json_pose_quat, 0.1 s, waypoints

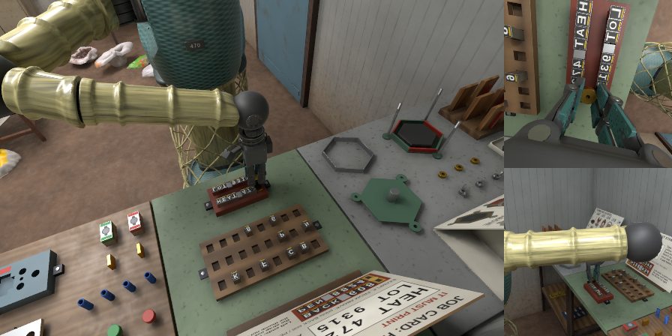R 596 93 918, 0 0 -100, -100 -2 0, 23. Base. Camera 1083 15 1529, -64 9 -76, 22 97 -6
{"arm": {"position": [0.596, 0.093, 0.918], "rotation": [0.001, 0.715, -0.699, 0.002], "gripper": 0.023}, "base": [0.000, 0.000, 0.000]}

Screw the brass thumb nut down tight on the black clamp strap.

{"arm": {"position": [0.596, 0.093, 0.919], "rotation": [-0.002, 0.468, -0.884, -0.001], "gripper": 0.011}, "base": [0.000, 0.000, 0.001]}
